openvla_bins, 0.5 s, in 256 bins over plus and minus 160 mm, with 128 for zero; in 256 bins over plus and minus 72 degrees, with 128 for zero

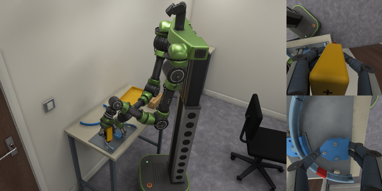R -191 299 1736, -4 83 56, 84 33 -42, 63, tips 0 -40 145, 12 40 147, -12 40 147. L -230 257 1449, -4 82 57, -74 36 -57, 35, tips 0 24 143, 12 -28 146, -12 -28 147. Base. Camera 2132, 4 -82 -57

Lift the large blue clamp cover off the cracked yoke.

128 141 136 128 128 128 96 128 128 128 128 128 128 128 128 128 128 128 128 128 128 128 40 128 128 128 128 128 128 128 128 128 128 128 128
